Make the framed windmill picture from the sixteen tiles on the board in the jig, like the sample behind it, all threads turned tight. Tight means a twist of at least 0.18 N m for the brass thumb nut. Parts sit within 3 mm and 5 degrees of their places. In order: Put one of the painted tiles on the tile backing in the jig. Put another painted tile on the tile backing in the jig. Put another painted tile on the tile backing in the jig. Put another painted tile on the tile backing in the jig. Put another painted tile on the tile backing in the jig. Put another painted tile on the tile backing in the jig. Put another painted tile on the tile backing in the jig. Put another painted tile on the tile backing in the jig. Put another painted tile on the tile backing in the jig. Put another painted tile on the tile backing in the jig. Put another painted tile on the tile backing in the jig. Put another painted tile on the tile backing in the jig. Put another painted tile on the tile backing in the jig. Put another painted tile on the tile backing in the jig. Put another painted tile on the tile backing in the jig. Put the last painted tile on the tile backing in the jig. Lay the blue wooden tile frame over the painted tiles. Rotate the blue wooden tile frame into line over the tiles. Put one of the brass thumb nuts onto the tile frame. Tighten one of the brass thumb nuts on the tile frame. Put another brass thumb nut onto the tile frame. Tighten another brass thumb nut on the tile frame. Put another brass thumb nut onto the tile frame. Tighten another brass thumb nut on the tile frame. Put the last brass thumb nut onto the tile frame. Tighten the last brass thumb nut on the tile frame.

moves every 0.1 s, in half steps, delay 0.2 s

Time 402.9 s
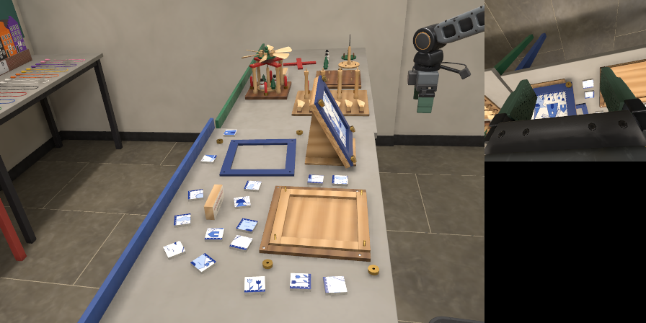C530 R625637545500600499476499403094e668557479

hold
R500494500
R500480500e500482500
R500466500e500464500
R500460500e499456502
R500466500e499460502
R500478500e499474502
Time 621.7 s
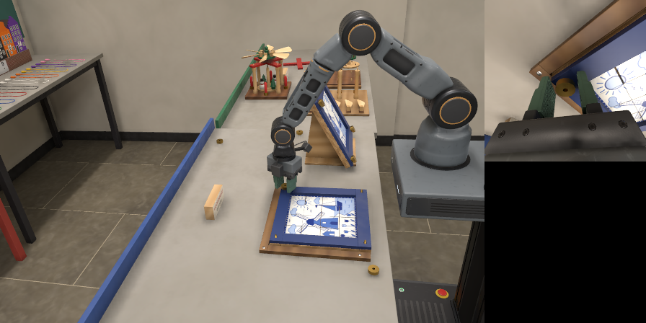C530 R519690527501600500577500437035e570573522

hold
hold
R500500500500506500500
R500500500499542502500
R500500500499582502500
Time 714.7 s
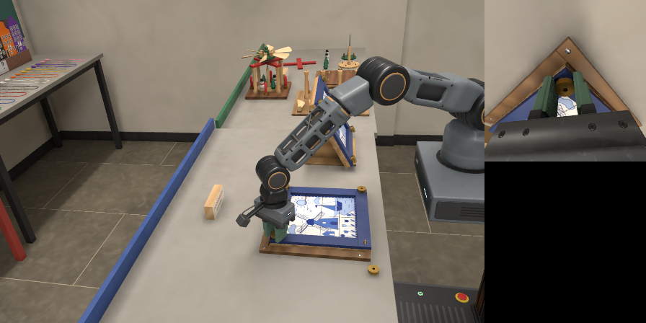C530 R508690470500600500435499576026e576594489

hold
hold
R499500502500500500509
hold
hold
hold
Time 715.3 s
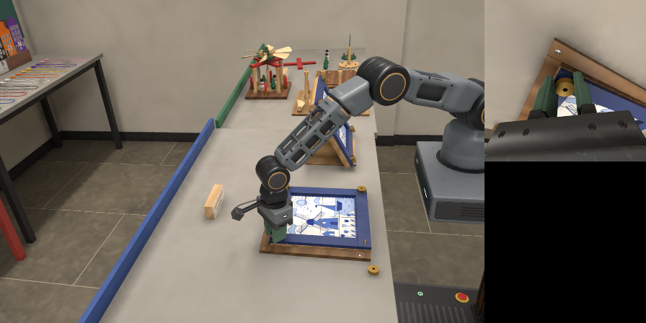C530 R508690470500600500453499588026e576594489

hold
hold
R500500500500472500500
R500500500500426500500
R500500500501392498500
R500500500501382498500
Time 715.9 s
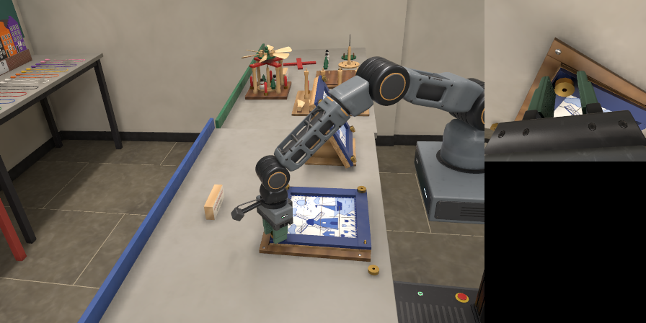C530 R508690471500600500446499584035e576594489

R500500500500380500500
R500500500500380500500
R500498500502382501500
R500500500503382499500
R500500500501380498500
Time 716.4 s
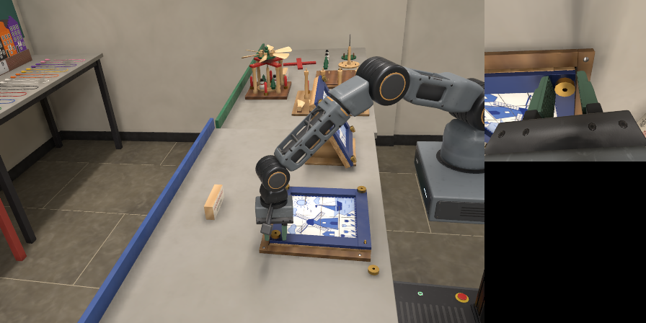C530 R508690470500600500400500494035e576594490

R500500500501380498500
R500500500500380500500
R500500500500380500500
R500500500503380499500
R500500500503380499500
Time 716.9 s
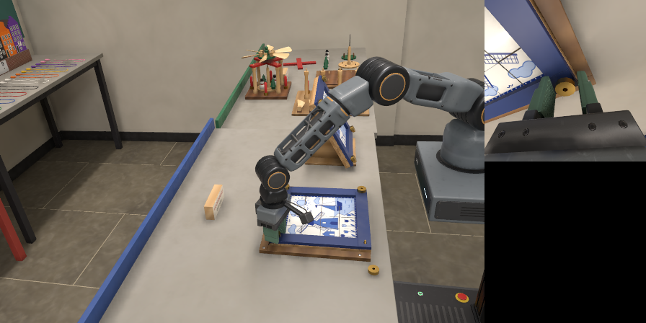C530 R508690470500600500461500408035e576594489

R500500500500382500500
R500500500500382500500
R500500500503380499500
R500500500503380499500
R500500500501380498500
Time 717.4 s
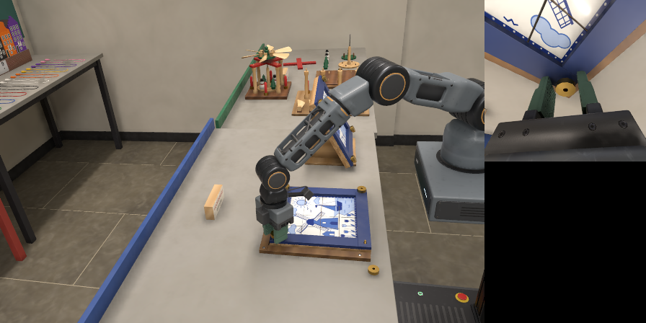C530 R508690470500600500566500424035e576594489

R502498501500380500500
R500500500500380500500
R500500500502380501500
R500500500503380499500
R502498501501380498500
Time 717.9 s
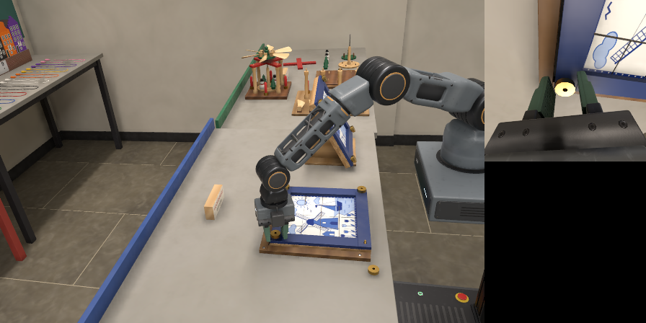C530 R508690470500600500597500526035e576594489

R500500500501380498500
R499500502500380500500
R500500500500408500500
R500500500500456500500
R500500500500488500500
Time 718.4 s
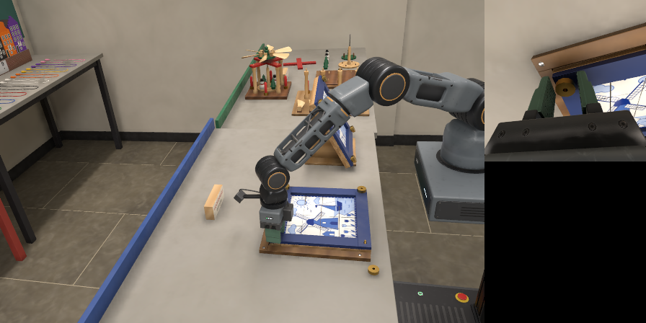C530 R508690470500600500519500598035e576594489

hold
hold
R500500500500500500489
hold
hold
hold
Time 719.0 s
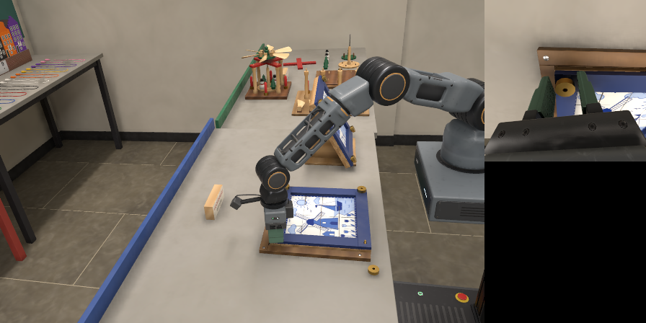C530 R508690470500600500499500600035e576594489

hold
hold
R500500500500528500500
R500500500500574500500
R500500500499606502500
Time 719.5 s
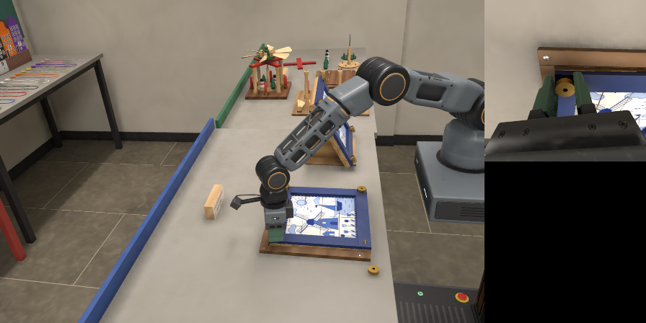C530 R508690470500600500501500600026e576594489

R500500500499618502500
R500500500497620501500
R500500500498620499500
R500500500500620500500
R500500500499620502500
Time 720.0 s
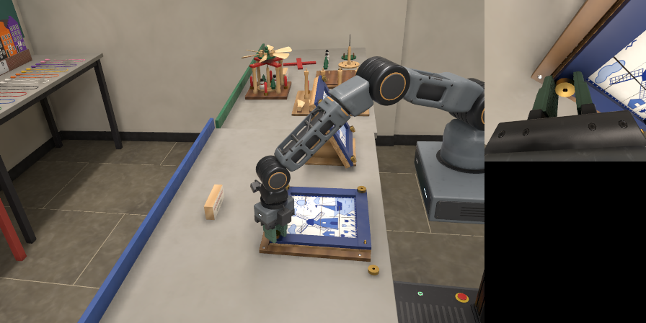C530 R508690470499600500585500553026e576594489

R500500500499620502500
R500500500497620501500
R498500499497620501500
R498500499498620499500
R498500499500620500500
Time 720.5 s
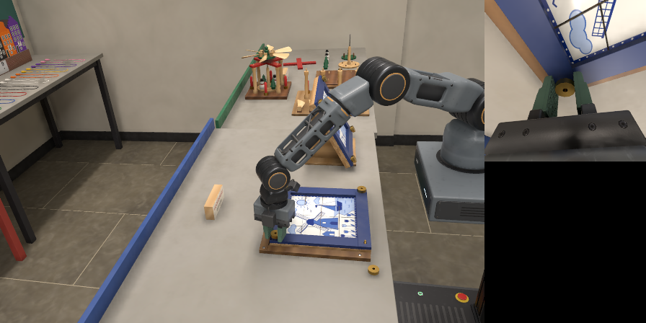C530 R508690470499600500585501447026e576594489

R497500501499620502500
R499500502499620502500
R499500502497620501500
R499500502497620501500
R499500502499620502500
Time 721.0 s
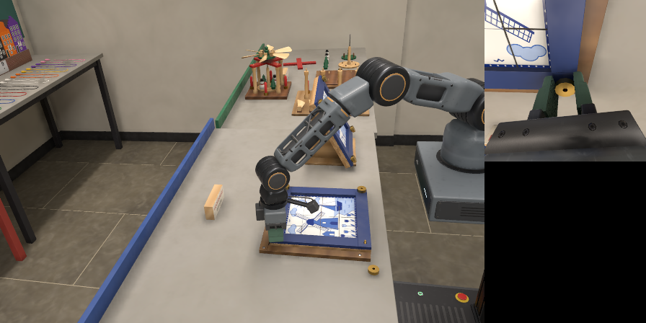C530 R508691470500600501490501400026e576594489

R500500500499620502500
R500500500497622501500
R500500500497620501500
R500500500500618500500
R500500500500620500500
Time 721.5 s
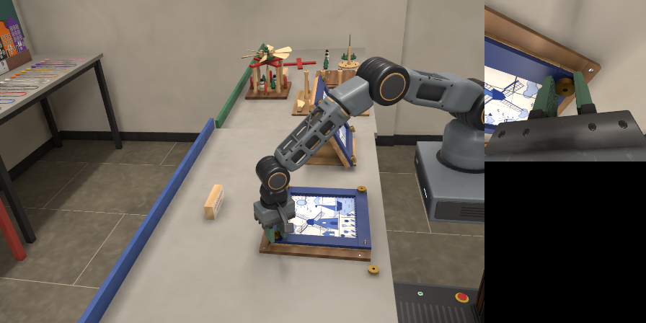C530 R508691470500600500406500466026e576594489

R500500500499622502500
R500500500499620502500
R500500500499620502500
R500500500499594502500
R500500500499546502500
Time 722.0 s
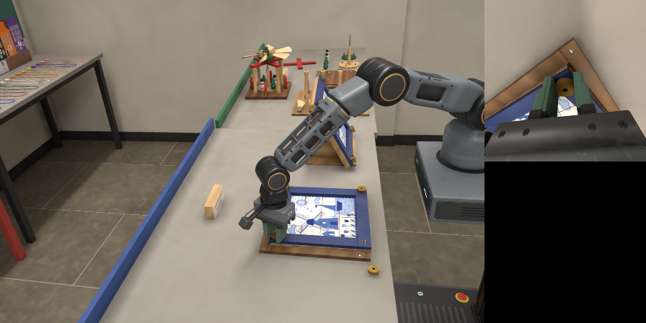C530 R508691470500600501428500569026e576594489

hold
hold
R500498500500498500509
hold
hold
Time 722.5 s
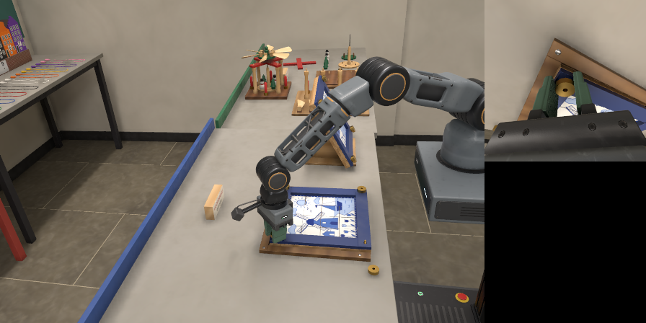C530 R508691470500600501453499588026e576594489

R500498500500500500500
hold
hold
R499502502500492500500
R499502502500452500500
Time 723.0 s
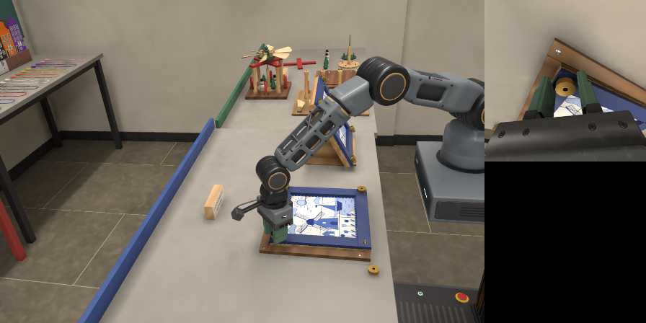C530 R508690470500600501453499588035e576594489

R500500500501408498500
R500498500501388498500
R500500500500384500500
R499500502500382500500
R500500500503382499500
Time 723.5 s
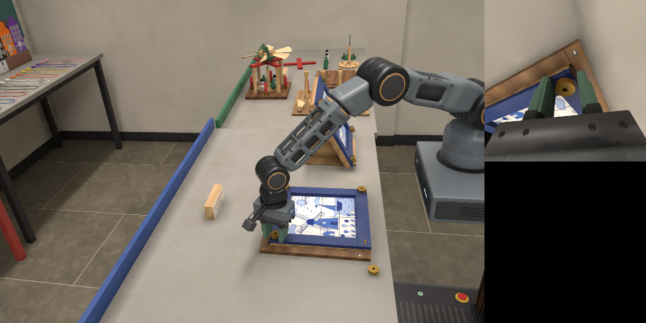C530 R508690470500600500408500540035e576594489

R500500500503384499500
R500500500500384500500
R500500500500384500500
R500500500501384498500
R500500500503384499500
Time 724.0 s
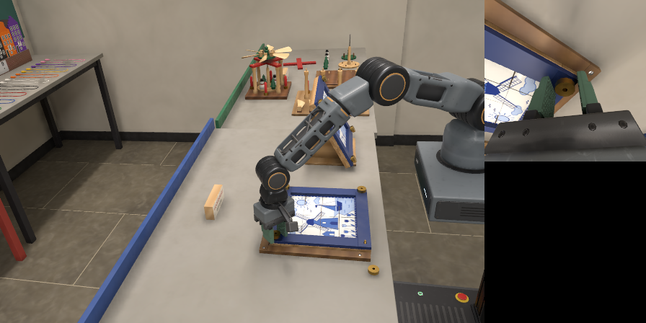C530 R508691470499600500422500437035e576594489

R500500500502384501500
R500500500501382498500
R500500500501382498500
R500500500501384498500
R500498500500384500500
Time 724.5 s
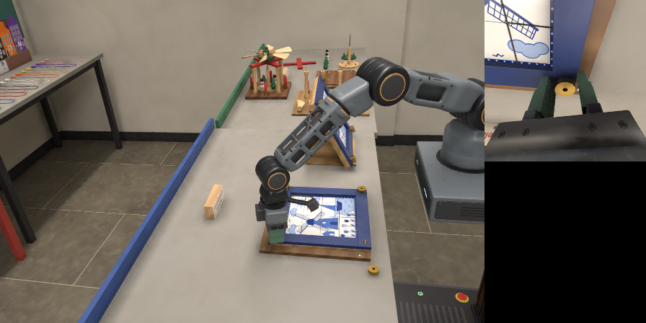C530 R508691470500600500520500402035e576594489

R500500500500382500500
R500500500502390501500
R500500500502432501500
R500500500500476500500
hold
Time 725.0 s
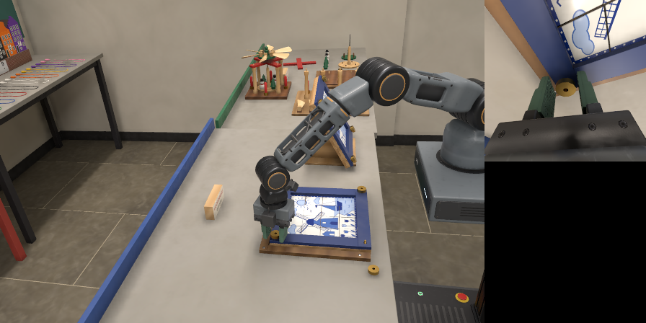C530 R508691470499600500594501466035e576594489

hold
R500498500500500500465
hold
hold
hold
hold
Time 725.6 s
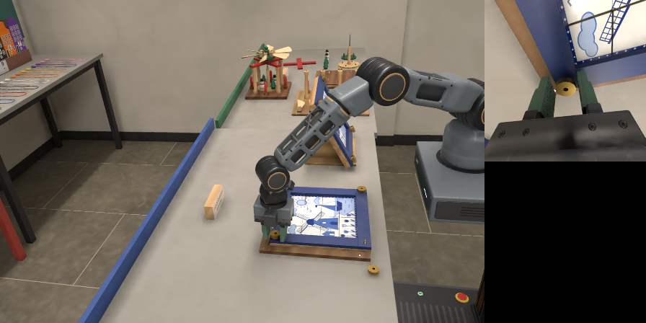C530 R508690470500600500596500470035e576594489

R500500500
R500500500500508500500
R500500500500544500500
R500500500500582500500
R500500500500602500500
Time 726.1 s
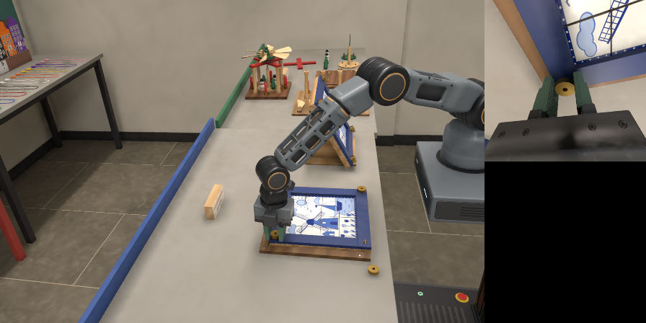C530 R508690470500600500595500468026e576594489

R499500502499606502500
R499500502499604502500
R499500502499604502500
R500500500499604502500
R500500500497606501500
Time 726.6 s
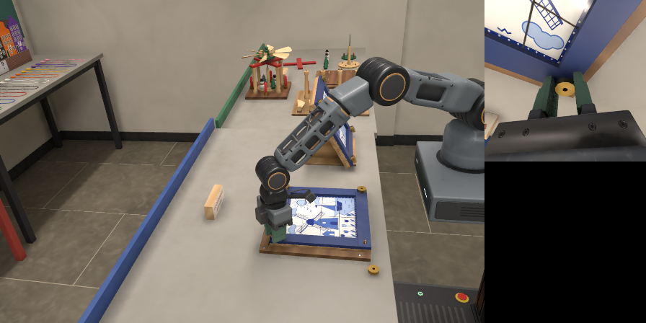C530 R508690470500600500536501407026e576594489

R500500500497606501500
R500500500497604501500
R500500500497604501500
R500500500497606501500
R500500500497606501500
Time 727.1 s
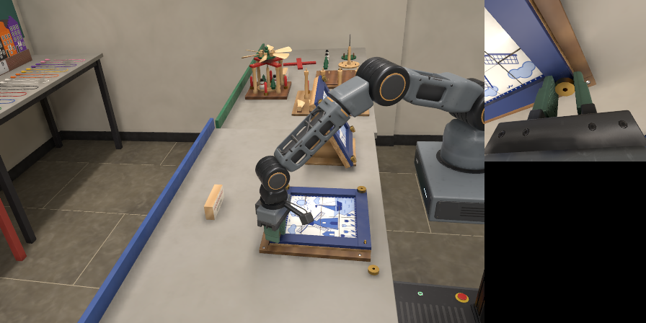C530 R508691470500600501443500418026e576594489

R500500500499606502500
R500500500500606500500
R500500500500598500500
R499500502499564502500
R500500500499526502500
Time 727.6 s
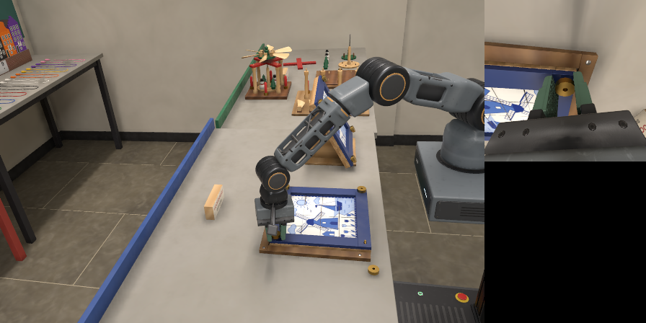C530 R508691470500600501400500501026e576594489

R500500500
hold
R500500500500506500500
R500500500500544500500
R500500500500584500500
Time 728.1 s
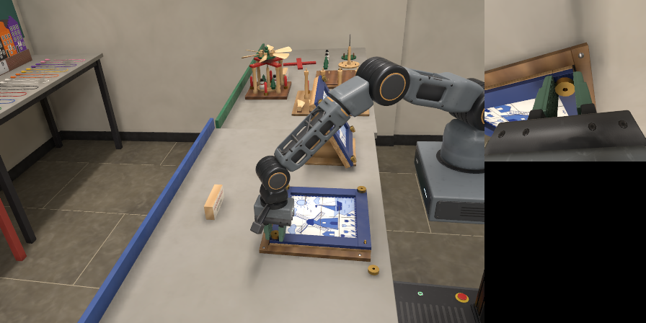C530 R508691470500600501404499529025e576594489

R500500500499602502500
R500500500499600502500
R500500500497562501500
R500500500500524500500
hold
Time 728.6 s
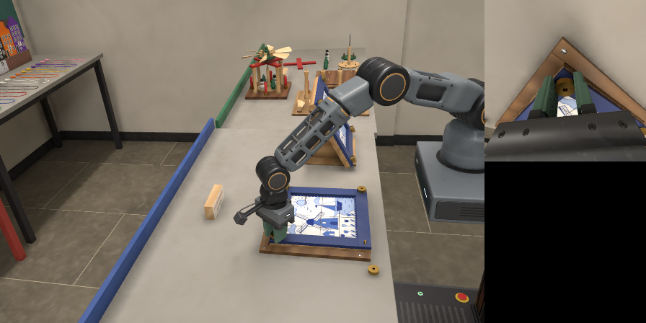C530 R508691470500600501444499583026e576594489

R500500500500502500500
hold
hold
R500500500500502500512
hold
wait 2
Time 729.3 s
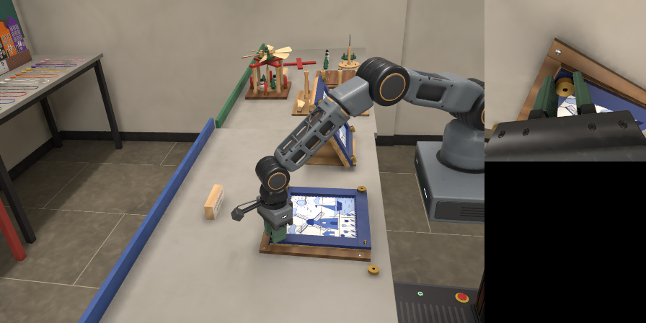C530 R508691470500600501452500588025e576594489

hold
hold
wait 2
R500476500500496500509
R503454499500488500500
R513448492500470500500
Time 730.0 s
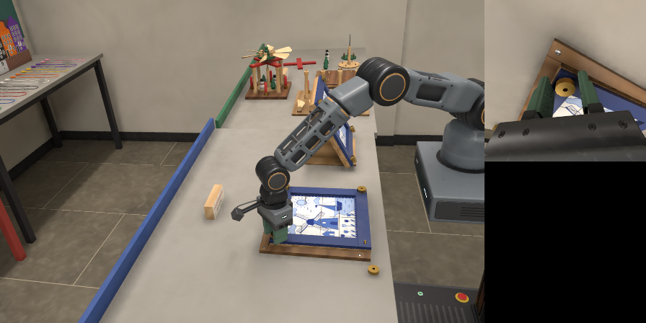C530 R508690470500600501453500588037e576594489

R526458485500450500500
R536468480500438500500
R546478477500432500500
R551486475501426498500
R551490473501420498500
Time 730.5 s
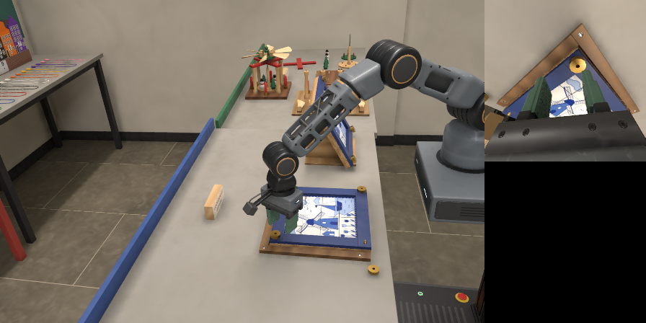C530 R514679467499600500422499563046e581584489

R551494473501416498500
R552498471500414500500
R552500471500410500500
R551500473503406499500
R551500473503406499500
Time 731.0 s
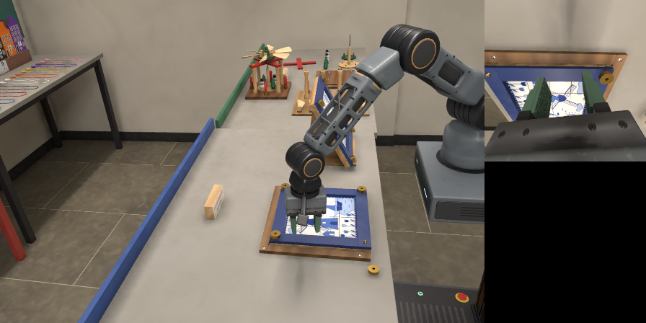C530 R528677460499600500400499491046e589575486

R551500473501406498500
R551500473501402498500
R551500473500402500500
R551500473500404500500
R553502473501404498500
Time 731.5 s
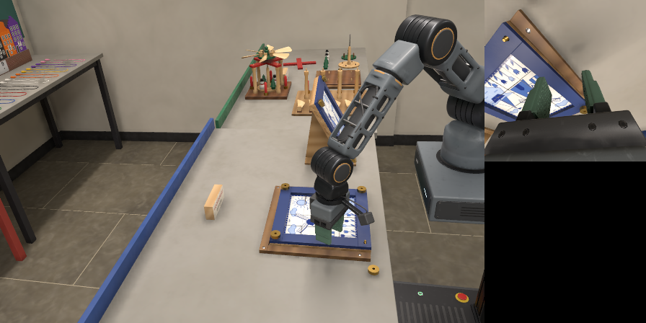C530 R542677452500600501445500416046e595570482

R551504473501404498500
R551506475501406498500
R546508475500410500500
R541510478500414500500
R536510480501416498500
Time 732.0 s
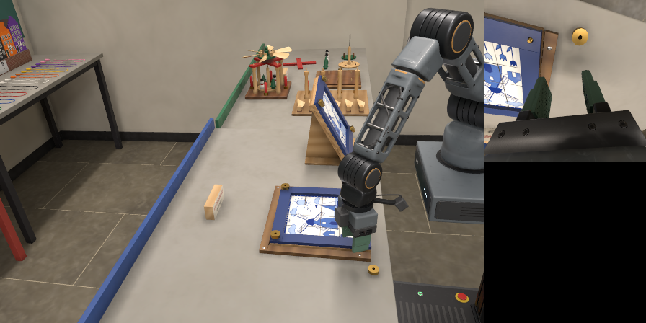C530 R556678445500600500530500405046e602566478

R530512485503420499500
R525514487500426500500
R518514491500430500500
R513510494500436500500
R510508495500446500500
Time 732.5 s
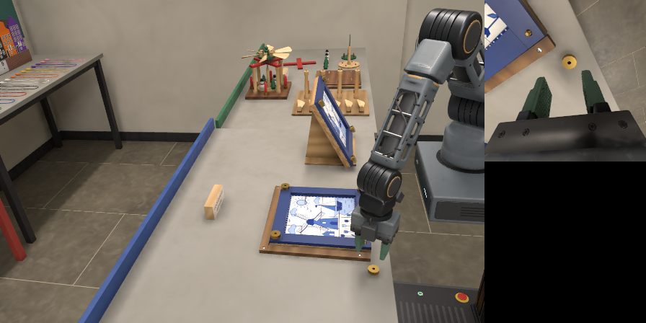C530 R564682440500600500587500450046e605566475

R505504497500468500500
hold
hold
R500500500500500500500
R500504500500502500500
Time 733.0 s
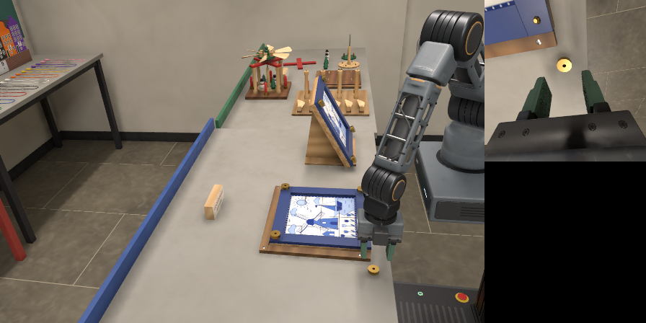C530 R566683440500600500598500480046e605566473

R497518501500508500500
R497534503500512500500
R497550503500512500500
R499558502500508500500
R501550503
R500532500
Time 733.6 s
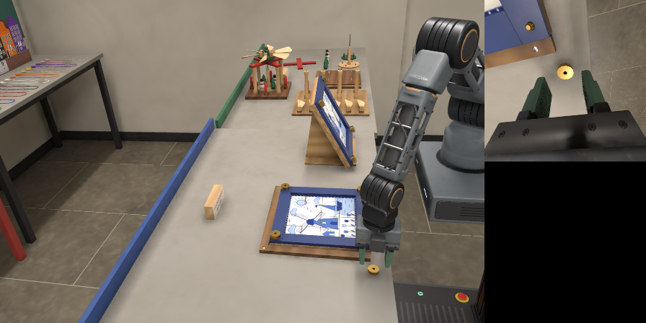C530 R565690440500600500596501474046e602570471

R500514500
hold
hold
hold
R500500500500500500460
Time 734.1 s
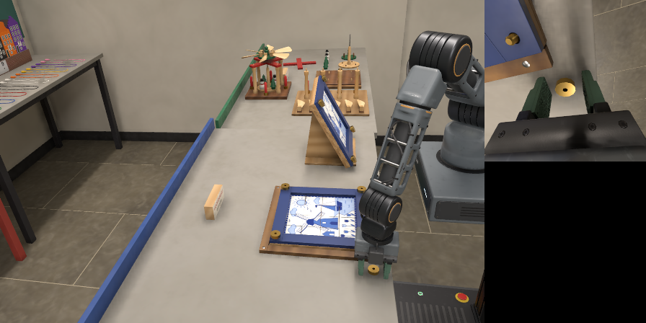C530 R566698440500600500596501472046e599575468

R500500500500500500460
R500500500500500500460
hold
R500500500500500500460
R499500502500500500464
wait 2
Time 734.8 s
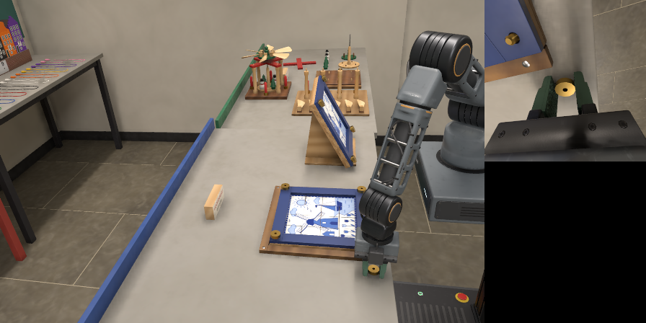C530 R565698440500600500596501472026e599575468

R500488500500498500500
R500466500500494500500
R499452502500478500500
R500452506500456500500
R501458517501436498500
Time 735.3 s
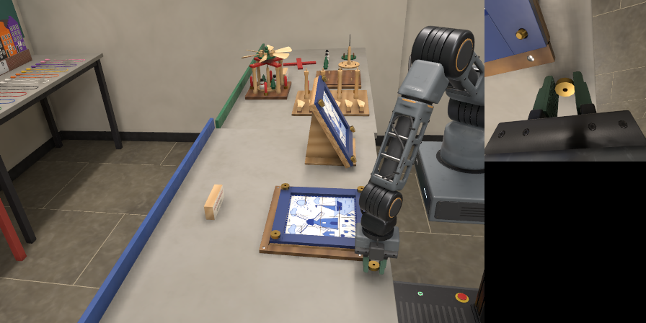C530 R565693440499600500597501476025e600573470

R499462527501424498500
R499470535500416500500
R497480539500410500500
R497488539502406501500
R498492537502404501500
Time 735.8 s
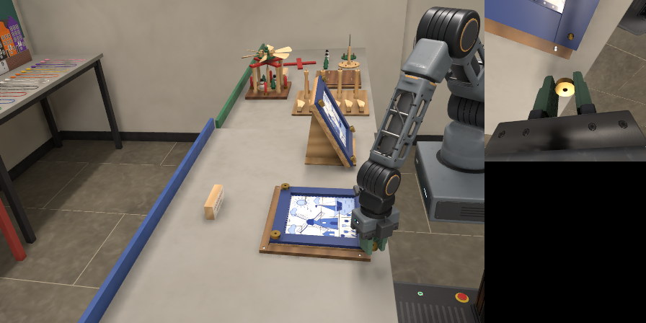C530 R565683447500600500591500541025e604565476

R499496534502404501500
R499498529500406500500
R500500525500410500500
R499500521502416501500
R499500516502422501500
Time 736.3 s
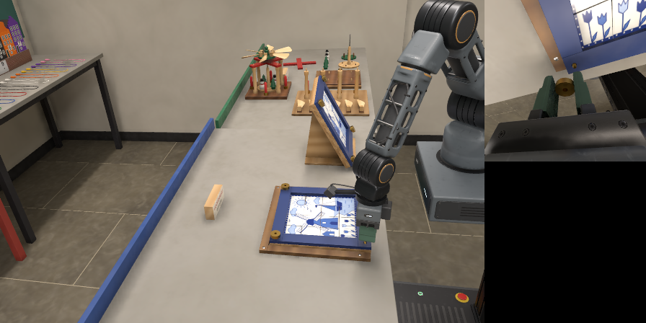C530 R565682456500600500527500596025e605562482

R499500510500432500500
R499500508500450500500
hold
R501500503500494500500
R500500500
